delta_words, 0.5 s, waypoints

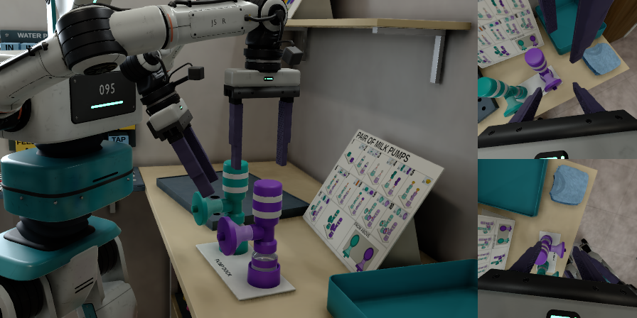R 45 233 908, 1 100 0, -92 1 -39, 81. L -49 289 940, 50 87 -2, -4 0 -100, 80. Base. Camera 529, 1 25 97, 100 -3 0

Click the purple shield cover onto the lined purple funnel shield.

R left 3 up 1 near 10 tipaway 0 L right 0 tipaway 0 B500500500
